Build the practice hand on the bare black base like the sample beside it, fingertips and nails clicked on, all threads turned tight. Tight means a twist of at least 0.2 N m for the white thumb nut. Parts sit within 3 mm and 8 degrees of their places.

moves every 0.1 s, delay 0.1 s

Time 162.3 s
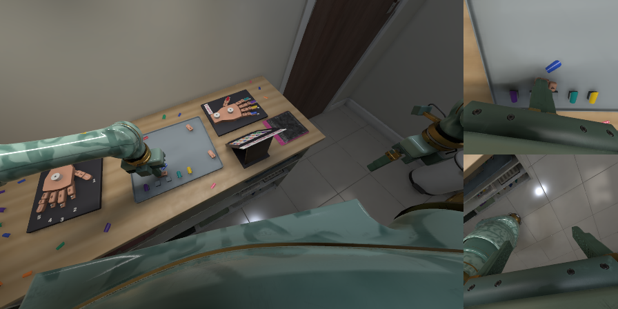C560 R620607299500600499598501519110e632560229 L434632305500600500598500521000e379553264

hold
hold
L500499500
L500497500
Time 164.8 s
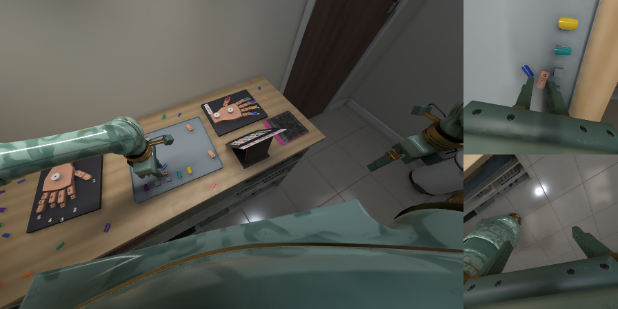C560 R620607299500600499598501519110e632560229 L436630305500600500532500405026e380555264

L500507499
L500507499
L500505500
L500503500500500500474
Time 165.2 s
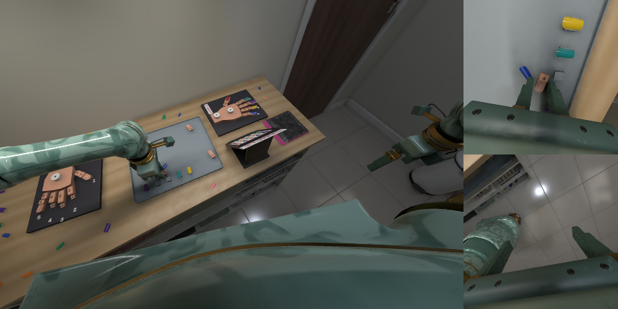C560 R620607299500600499598501519110e632560229 L436633305500600500532500405026e380557264

hold
hold
hold
L500499500
L500489499e499491502
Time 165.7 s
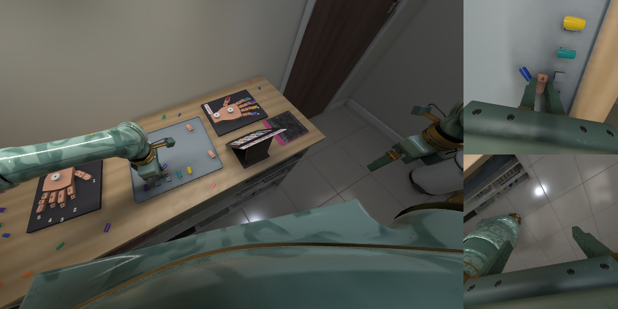C560 R620607299500600499598501519110e632560229 L436634305500600500532500405017e380557264

L500479499
L497477499500498500500
L492481497500496500500
L481483492500490500500
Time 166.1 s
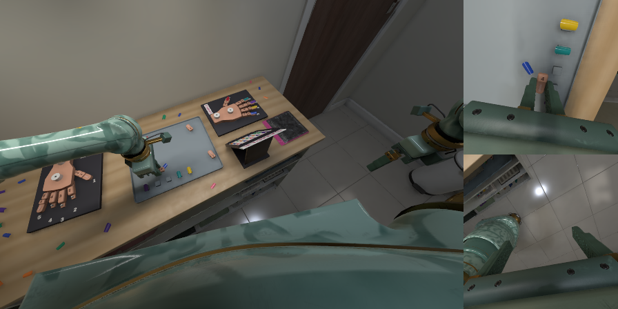C560 R620607299500600499598501519110e632561229 L435625305500600500535500406017e378551263

L468483487500483500500
L455489482499476500500
L446496478499472500500
L441500475500469500500
